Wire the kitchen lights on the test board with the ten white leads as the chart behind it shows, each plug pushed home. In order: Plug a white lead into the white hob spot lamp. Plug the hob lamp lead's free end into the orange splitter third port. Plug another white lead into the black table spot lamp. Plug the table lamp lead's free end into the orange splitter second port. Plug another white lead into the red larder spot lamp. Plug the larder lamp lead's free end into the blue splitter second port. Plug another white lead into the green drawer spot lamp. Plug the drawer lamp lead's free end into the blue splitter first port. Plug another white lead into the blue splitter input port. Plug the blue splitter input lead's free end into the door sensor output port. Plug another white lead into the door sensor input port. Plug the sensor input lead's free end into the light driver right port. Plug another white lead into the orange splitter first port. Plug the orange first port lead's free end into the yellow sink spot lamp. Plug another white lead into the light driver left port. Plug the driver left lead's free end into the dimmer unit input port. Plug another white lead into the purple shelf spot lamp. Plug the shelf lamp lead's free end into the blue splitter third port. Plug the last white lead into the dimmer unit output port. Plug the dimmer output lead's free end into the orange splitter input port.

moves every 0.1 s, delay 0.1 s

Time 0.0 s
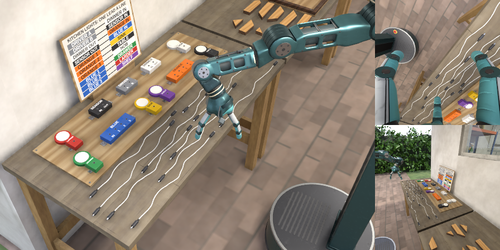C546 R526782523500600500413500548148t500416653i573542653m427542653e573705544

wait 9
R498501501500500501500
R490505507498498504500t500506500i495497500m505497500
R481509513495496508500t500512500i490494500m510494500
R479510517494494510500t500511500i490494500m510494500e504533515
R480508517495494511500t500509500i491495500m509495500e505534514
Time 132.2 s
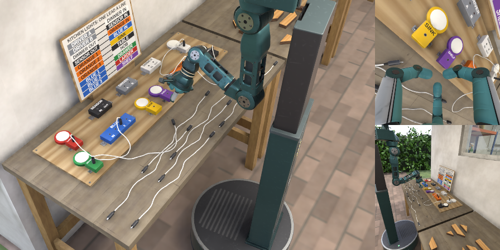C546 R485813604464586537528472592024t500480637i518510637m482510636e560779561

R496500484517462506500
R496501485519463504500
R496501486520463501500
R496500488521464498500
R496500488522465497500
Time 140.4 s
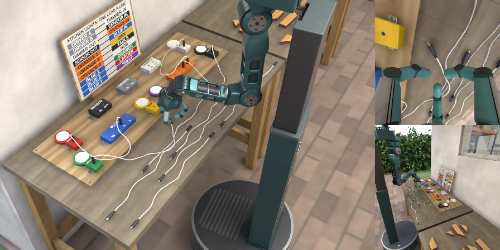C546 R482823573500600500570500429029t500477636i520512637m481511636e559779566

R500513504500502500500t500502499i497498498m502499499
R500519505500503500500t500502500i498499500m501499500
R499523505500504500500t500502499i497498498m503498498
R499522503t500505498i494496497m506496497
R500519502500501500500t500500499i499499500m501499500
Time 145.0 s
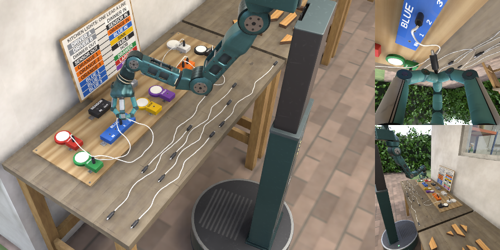C546 R435806554506582443588468465000t500494636i506503636m494503637e510767572

R486523501493497500500
R495515502496499501500
hold
R501503500t500522479i472484466m528484466
Rt500519483i475485472m525486472
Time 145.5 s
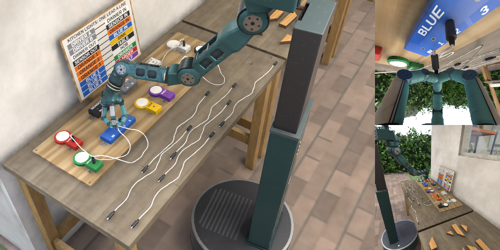C546 R427815553511574434590464474000t500495636i506503636m494503636e502761575

Rt500516486i478487478m522487478
R499500500t500513489i481489483m518490483
Rt500511491i483490486m516491486
Rm516491485
hold
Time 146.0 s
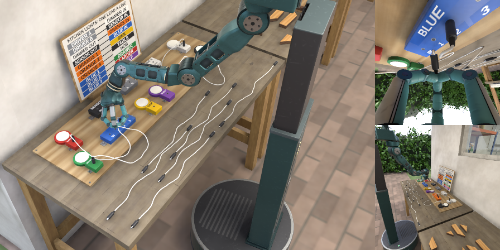C546 R427815553510575434590464474000t500494636i506503636m494503637e502761575

Rt500512490i483490485
R500502503498499499500
R499505507497499499500
R498506509496500499500
R498506508496500499500
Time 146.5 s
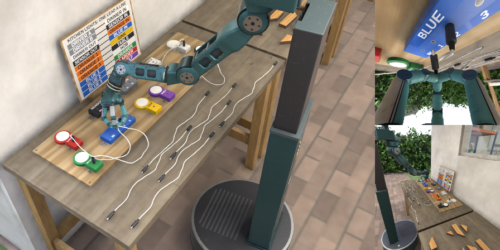C546 R427816554512573433590463475000t500494636i506503637m494503637e500760576

R500505502
R500505496499500500500
R501505493
R500504494
R500503497502500500500
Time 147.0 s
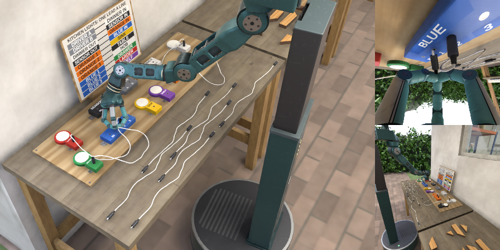C546 R427819555513570429589461477000t500494636i506503637m494503637e498758578

R500502501505500501500
R500501503509500502500
R499500503512500502500
R499499503514500502500
R499499504516500503500
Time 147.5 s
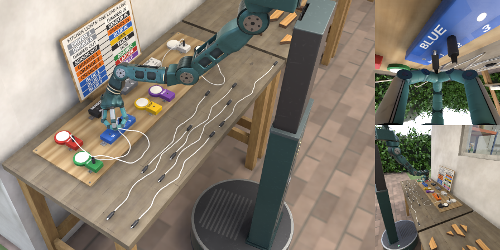C546 R427820555511578439590466473000t500494636i506503637m494503637e501760575

R499500504517500503500
R499501505517500502500t500514488i480489481m519489481
R499503506517499502500t500516486i478487478m522487477
R499504507517499502500t500518483i475486473m524486473
R499505508517500502500t500520480i473485469m526485468
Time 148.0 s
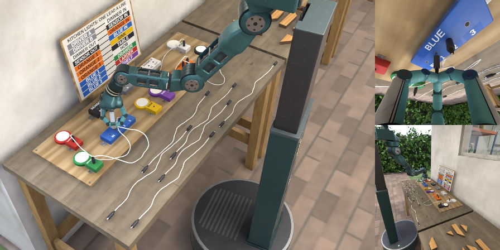C546 R426819557506594466592481465000t500494636i506503636m494503637e504763568

R499506508518500502500t500522478i471483465m528484465
R500507507518500502500t500523477i470483463m529483463
R500508506516500502500
R500508505510500501500
R502509503
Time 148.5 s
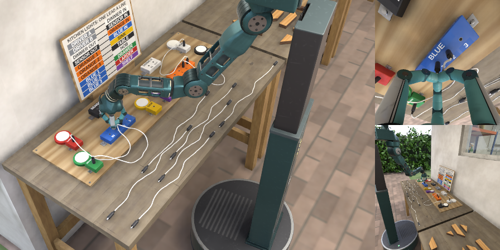C546 R424820562500600499592500461000t500495636i506503636m494503636e506765561

R503510502
R502511501500500499500
R501515501
R502520501i471483464
R502519501m529483464
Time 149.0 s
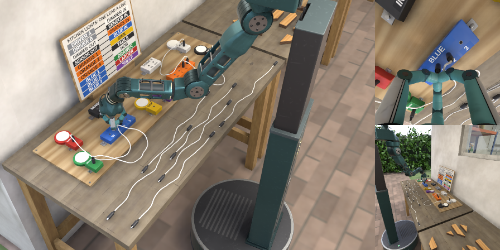C546 R424822562499600501592502461000t500495635i506503635m494503636e506765561

Ri471483465
hold
hold
R501507501t500521479i471483466m529484465
R500500500t500514486i479488477m521488476
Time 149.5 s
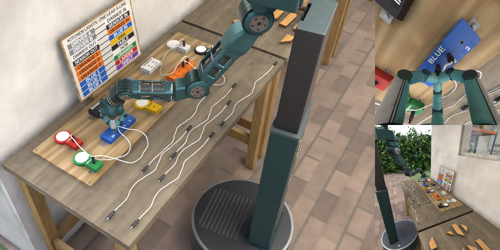C546 R424823562498600501592502461000t500495635i506503635m494503636e506765561

R499499500t500498497i496498494m504498493
Rt500486501i510506501m490506500
Rt500484502i513507502m488507501
R501499501t500483504i514508504m487508503
R503489503t500493501i512507504m493504502
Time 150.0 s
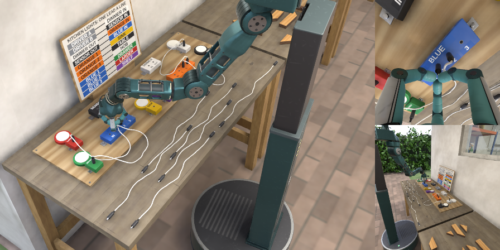C546 R424822562500600501592500461011t500485635i510506633m488507635e506765561

R508478507500501499500t500499500i510506503m498501501
R524477517499508500500t500502500i503502501
R542484527499515500500t500502500i498499500m501499500
R551492533500518500500i496498500
R552497535500518499500
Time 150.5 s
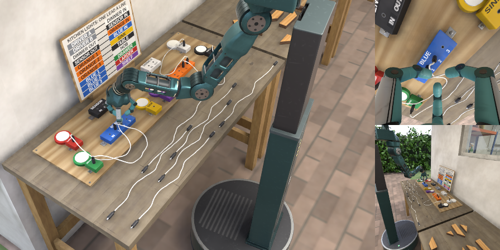C546 R437813571499600500585501448027t500479637i521512637m482511637e519772565

R552500535500519499500i498499500
R551501534500519499500
R552502534500518499500
R552501535501518499500
R553500535501519499500
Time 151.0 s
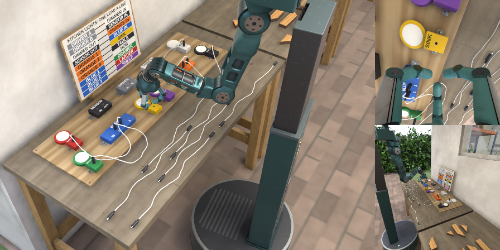C546 R465812590499600500563500422025t500480637i518511637m482510637e540778568

R552500535500519499500
R552501535500519499500
R551501534500518499500
R551502534501518499500
R550505534501518499500
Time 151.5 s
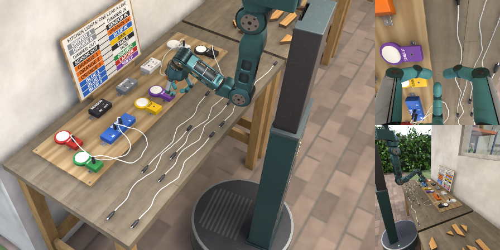C546 R491812607499600499535500406025t500480637i518511637m482510637e553779566

R547513532501518499500
R540520527501516499500
R527520519501512499500
R515516511500507499500
R506510505
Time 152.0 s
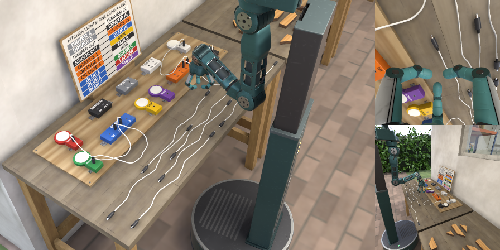C546 R513819621500600500506500400025t500480637i518511637m482510637e560779560

R501504501501501500500
R500500500
hold
R500501500
R501508501
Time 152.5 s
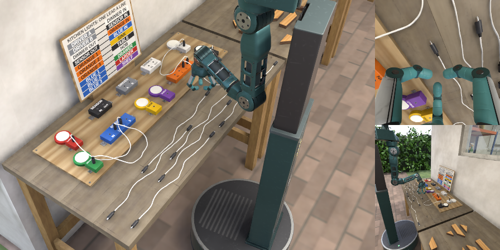C546 R515821623500600500503500400025t500480637i518511637m482510637e560779559

R503515501500499500500
R505522501
R506526502500499500500
R504526502
R503523501
